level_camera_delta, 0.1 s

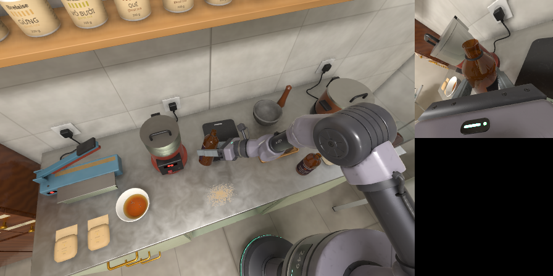R -10 728 370, -85 48 23, 47 49 73, 57. Camera 864, 0 87 50, 100 0 0

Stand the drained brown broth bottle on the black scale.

R518504544517498493496
